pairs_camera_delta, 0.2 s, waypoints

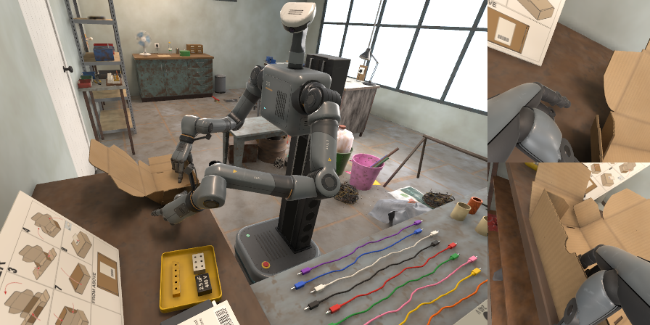R -262 48 1106, -4 87 49, -36 45 -82, 75, tips 16 -17 118, 29 105 124, 6 44 75, -13 40 67. L -243 141 827, -37 3 93, 73 -61 31, 70, tips 17 12 122, 29 -105 124, 6 -44 75, -13 -40 67. Base. Camera 614, 4 -87 -49

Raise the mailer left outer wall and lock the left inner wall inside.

R: position x=-6 y=+7 z=+2 rotation rx=+1.8 ry=+0.4 rz=-0.6 grip=-2 thumb thumb_x=+0 thumb_y=+1 thumb_z=+0 index index_x=+0 index_y=-1 index_z=-1 middle middle_x=+0 middle_y=+0 middle_z=+1 ring ring_x=+0 ring_y=+0 ring_z=+0 | L: position x=-15 y=-2 z=+1 rotation rx=+5.4 ry=+3.1 rz=-3.0 grip=-1 thumb thumb_x=+2 thumb_y=+0 thumb_z=+1 index index_x=+0 index_y=+0 index_z=+0 middle middle_x=+0 middle_y=+0 middle_z=+1 ring ring_x=+0 ring_y=+0 ring_z=+0 | base forward=+0 left=+0 turn_left=+0.0
